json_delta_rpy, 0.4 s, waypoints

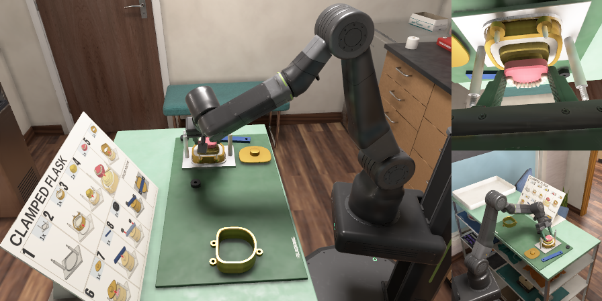R 591 -1 82, 13 -54 -83, 97 22 0, 58. Base. Camera 353 864 652, 17 -81 -56, -98 -19 -2

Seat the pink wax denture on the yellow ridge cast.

{"arm": {"position": {"x": -2.0, "y": -0.4, "z": 0.0}, "rotation": {"roll": -0.1, "pitch": 0.3, "yaw": 0.1}, "grip": 0.48}, "base": {"forward": 0.1, "left": -0.1, "turn_left": -0.1}}
